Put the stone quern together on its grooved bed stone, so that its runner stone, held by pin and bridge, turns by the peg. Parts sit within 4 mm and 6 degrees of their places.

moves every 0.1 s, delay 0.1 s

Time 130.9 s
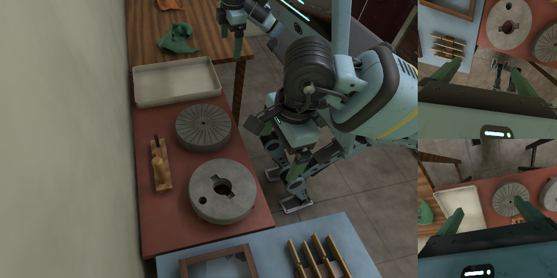C553 R516619439501600500528500404110e512600507 L536613329500600501471500596110e607586321

hold
R500497500 L500497500
R501491500e503491501 L501491500e502490503
R502484500e504483502 L502484501e504481504
R502478501500500501500e505478501 L502477501500500501500e504475505
R501474501e506477499 L500474500e501474506
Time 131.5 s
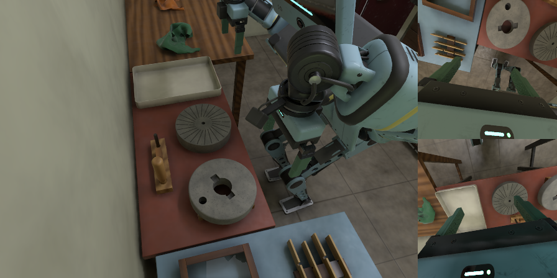C553 R517614440500600500528500404110e514596507 L536608329500600501471499596110e608582322

R500475500e506477499 L500475500e500476506
R499478499e505479500 L500478500e500478504
R499481500e504480500 L500481500e500479503
R500481500e504481501 L499481500e500479503
R500480500e504480500 L499480500e500479503
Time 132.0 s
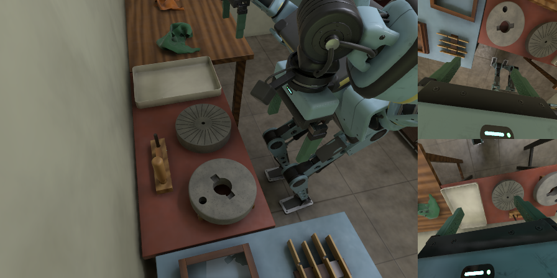C553 R517601440500600500528500404110e517584506 L536595329500600501471499596110e609569325

R499480500e504479500 L500480500e500479503
R499481499e504480500 L500481500e500480503
R499481499e503481500 L499481500e499481502
R499484500e502482501 L499484499e499482501
R499490500e501486502 L499490499e500485500
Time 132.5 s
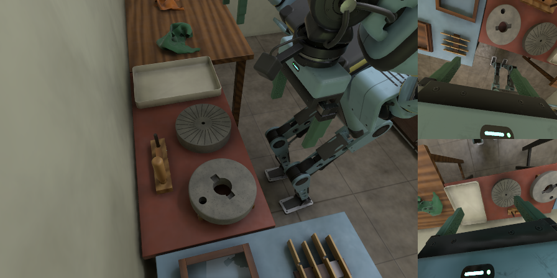C553 R517590440500600500528500404110e519573506 L536584329500600501471499596110e609558327

R499497500500500499500e500494501 L499498500500500499500e499493500
hold
hold
hold
R501499500
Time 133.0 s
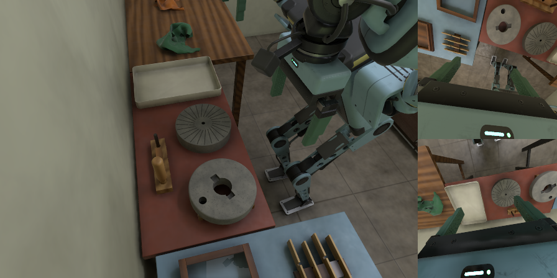C553 R516589440501600500528500404110e519570507 L535583329501600501471500596110e608554327

B500501500
B503504502
B507511506
B510518510
B513524513
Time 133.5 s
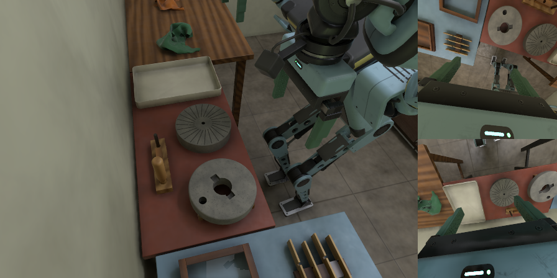C553 R515589436501600500529500404110e518570504 L536583326500600500470500595110e609554324

B517528516
B519531518
B520534519
B520535519
B520534519
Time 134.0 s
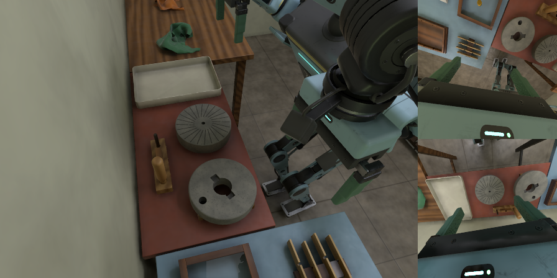C553 R512589410501600500535500406110e510570480 L540583301500600501464500593110e612554306

B518532518
B516528516
B514524514
B511518511
B507512507
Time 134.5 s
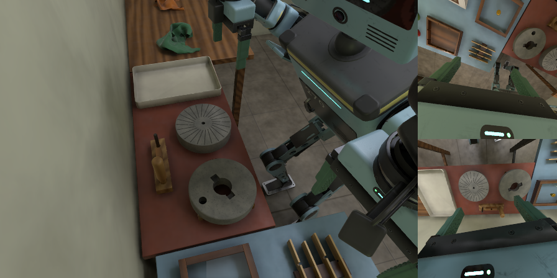C553 R511589385501600500541500409110e504570454 L545583278500600501458499591110e617554287

hold
hold
hold
hold
hold
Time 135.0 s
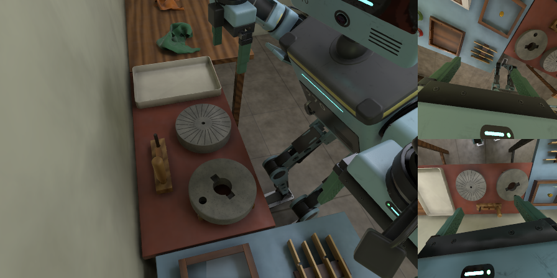C553 R511589383501600500541500409110e503570449 L546583276500600501458500591110e618554284

hold
hold
hold
R495506500500505500497
R489513500500510500492
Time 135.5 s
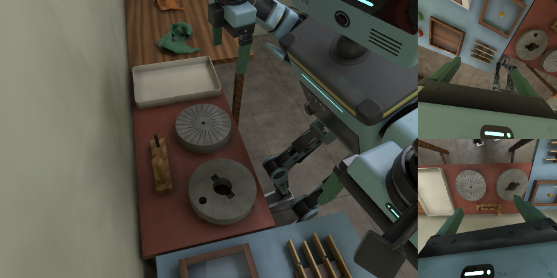C553 R511589382501600500541500409110e503570449 L546583276500600501458500591110e618554284

R484519501500514500500
R481521502500517500496
R480523502500518500500
R479523501500518500495
R479524501500519500500
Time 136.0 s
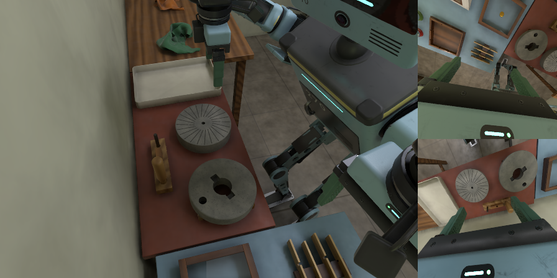C553 R501600383501600500513500401093e500574452 L546583276500600501458499591110e618554284

R479524501499519500495
R480523502499518501500e496507508
R480523502500518501496e497506506
R480523501500518500500
R480524501500518500495
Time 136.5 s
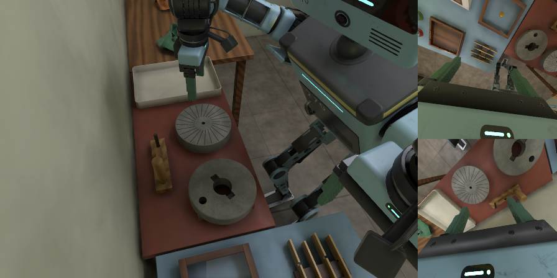C553 R490613384501600500478500403084e498579456 L546583276500600501458499591110e618554284

R479523501500518500500
R479523502500519500495
R480523502500519501500
R480523501500518501495
R480523501499518500500
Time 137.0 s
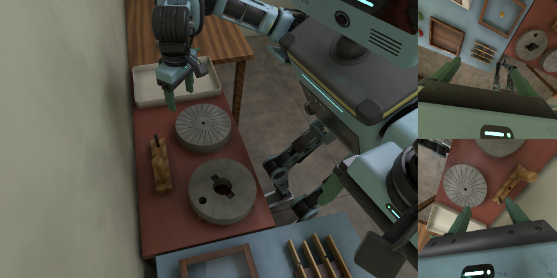C553 R479626384500600500446500416069e495586457 L546583276500600501458499591110e618554284

R480524501499518500496
R479523501500518500500e498507500
R479524501500518500495
R480523501500519501500
R480524502500519501495
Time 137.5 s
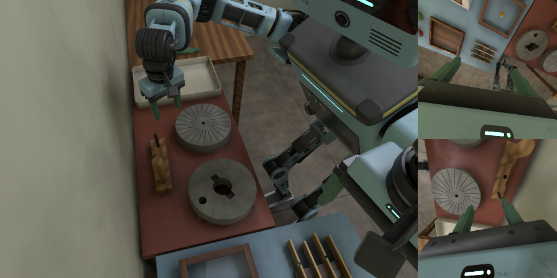C553 R468639385501600500420501440060e493591457 L546583276500600501458499591110e618554284

R480523501500518500500
R479523501500518500495
R480524501500518500500
R482524501500517501500
R487522501499512501500
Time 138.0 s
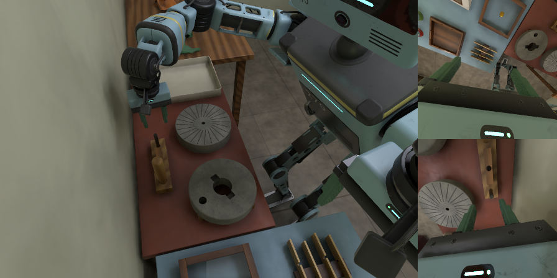C553 R457652386501600500405501470050e492597455 L546583276500600501458500591110e618554284

R493518501500506500500
R497510500500502500500
hold
R501500500
hold
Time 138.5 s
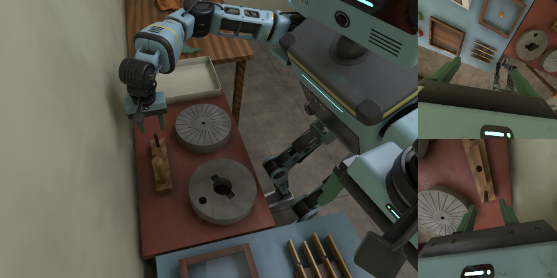C553 R455658386500600500402500478050e491601454 L546583276500600501458499591110e618554284

R500501500
R501507501
R502514501500500500488
R501521501
R501525501500500500490
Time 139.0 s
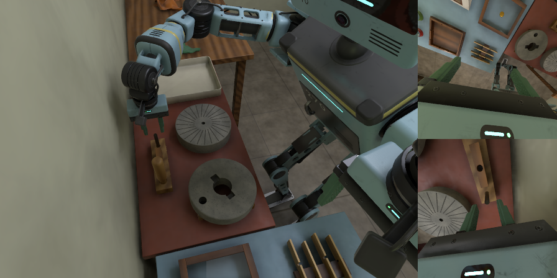C553 R455662386500600500402500478038e490602454 L546583276500600501458499591110e618554284

R501524501
R500518500
R500510500
hold
R500500500
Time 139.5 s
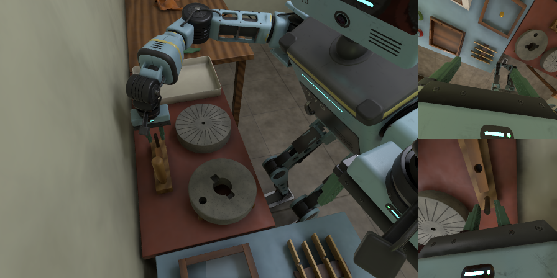C553 R456672387500600500402500478031e490607454 L546583276500600501458499591110e618554284

R500500500500500500469
hold
hold
hold
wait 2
R500492500e501491500
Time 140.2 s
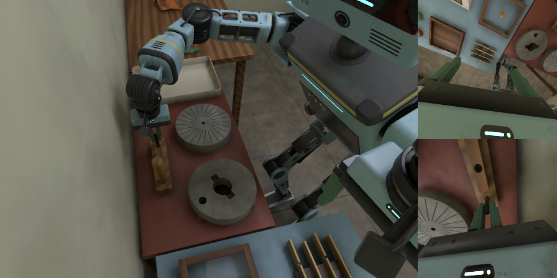C553 R456672387500600500402500478011e490607454 L546583276500600501458499591110e618554284

R501483500e501488501
R503468501
R508460504
R521466511
R535481519
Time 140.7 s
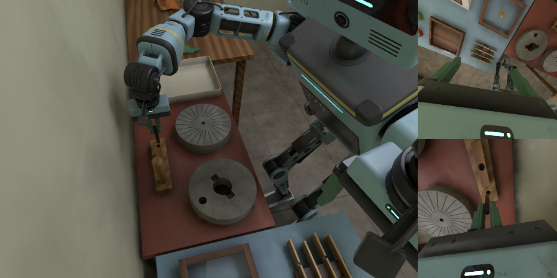C553 R457659387500600500402500478011e491601456 L546583276500600501458499591110e618554284

R542491524
R545497525e507494535
R546501525e508495533
R546502525e509496531
R542503523
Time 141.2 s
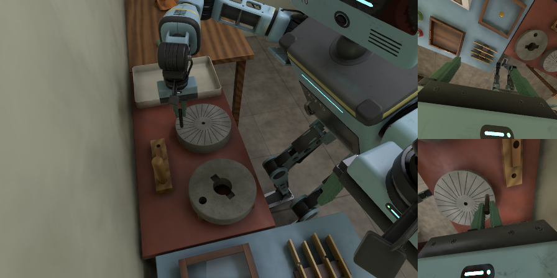C553 R479654399499600500402499478011e494596474 L546583276500600501458499591110e618554284

R536504519
R523509512
R511512505
R503509502
hold
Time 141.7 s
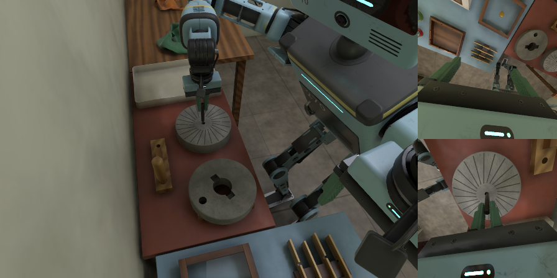C553 R494657407500600500402500478011e497597483 L546583276500600501458499591110e618554284

R500500500
hold
hold
R500501499
R500503499
R500505499
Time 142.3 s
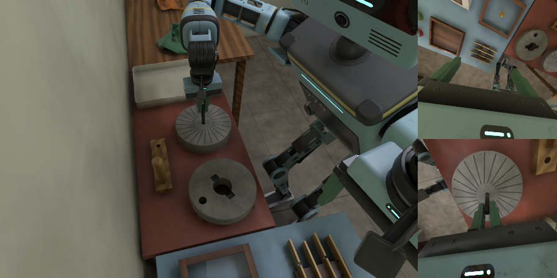C553 R495659407500600500402500478011e497598483 L546583276500600501458499591110e618554284

R500507499
R500513500
R500518500
R500516500
R500512500
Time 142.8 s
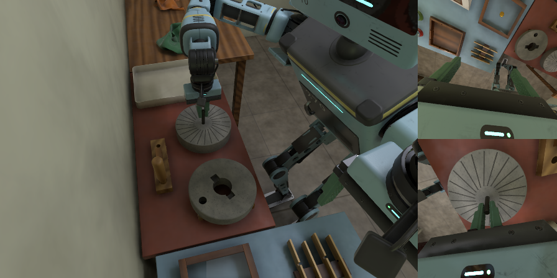C553 R494665407500600500402500478011e496601483 L546583276500600501458500591110e618554284

hold
R500502500
hold
hold
R500501500500500500519
hold
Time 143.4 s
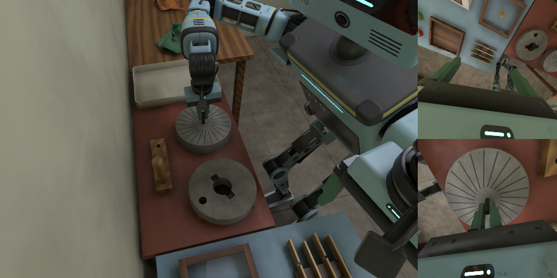C553 R495667407500600500402500478012e496602483 L546583276500600501458499591110e618554284

R500501500
hold
hold
hold
R500493500
R500483499
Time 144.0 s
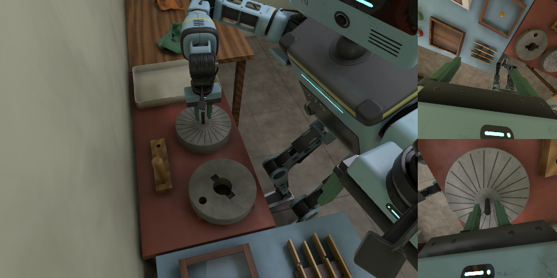C553 R495667407500600500402500478030e496602483 L546583276500600501458499591110e618554284

R501471495500499500500e502483495
R504466487500497500497
R507477471500494500500
R510493457500492500500
R512502451501491500500
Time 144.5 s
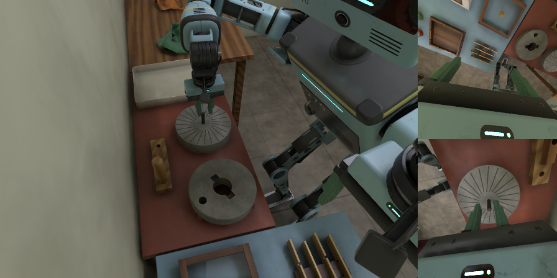C553 R497655398500600500404500472027e495595477 L546583276500600501458500591110e618554284

R512504450500490500500e494496448
R512504450500490500500e497498449
R512504450500490500496e500500450
R512504450499490500500e503502451
R512504450499490500500e506504451
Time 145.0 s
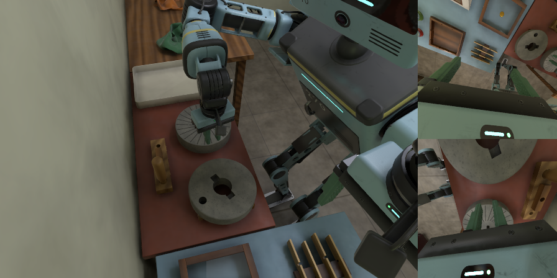C553 R503657371500600501411501455023e492594449 L546583276500600501458500591110e618554284

R511505451499491500500e509505451
R511505451499491500497
R510507457500492500500
R508511465500493501500
R504514479499496501500
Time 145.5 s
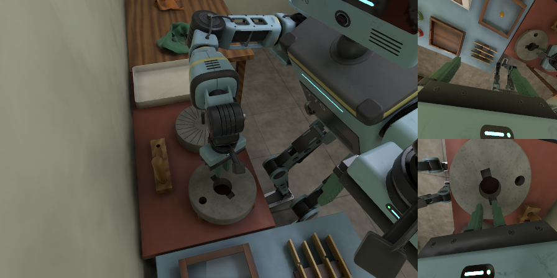C553 R508660346501600501419501441020e498597423 L546583276500600501458500591110e618554284

R502514492499498500500
R500509499
hold
hold
R500500500
R500501500
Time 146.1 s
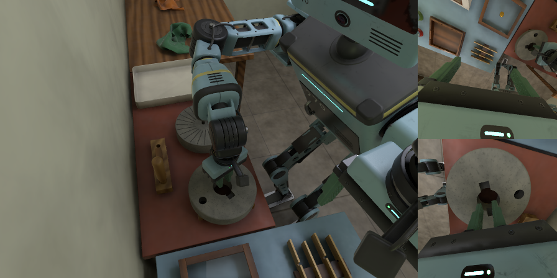C553 R509665342500600500421500439020e499601418 L546583276500600501458499591110e618554284

R499506500
R499513500
R499521500
R499524499
R499522499
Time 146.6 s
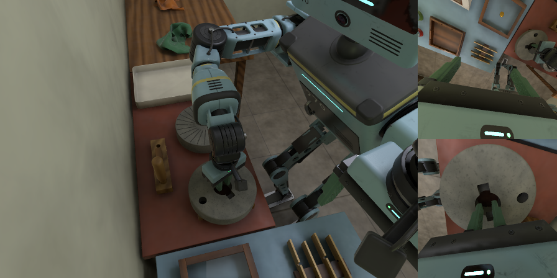C553 R509671342500600500421500439020e499604417 L546583276500600501458499591110e618554284

R500516500
R500509500
R500502500500500500536
hold
R500499500
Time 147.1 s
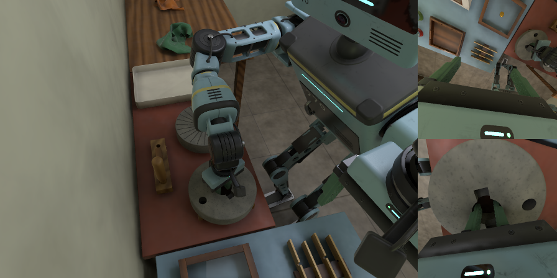C553 R509677342500600500421500439033e499608417 L546583276500600501458499591110e618554284

R500499500
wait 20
R500493500
R500485501
R500470503
R499452505499501500500
R498442514499503501500e498466518
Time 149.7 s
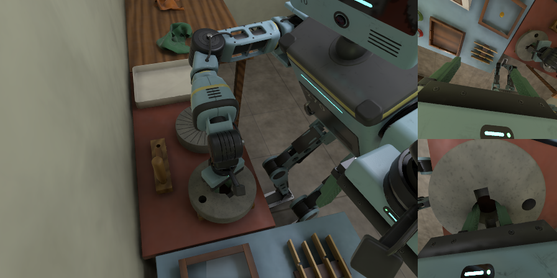C553 R508675343501600501421501439035e498606417 L545583275501600501458499591110e618554284

R496445526500506501500e495467529
R491457540500508500500e492472540
R489469548499509500500e490481548
R487479553500510500500e490489555
R488484555500511500500e493493554
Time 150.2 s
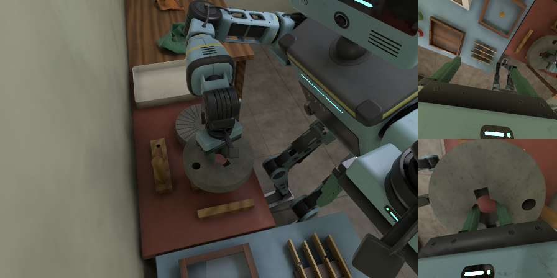C553 R505655359500600500414500448035e495594434 L545583275500600501458499591110e618554284

R488488555500511500500e497493556
R489488554500510500500
R488488554500510500500
R488489554500511500500
R489489549500510500500
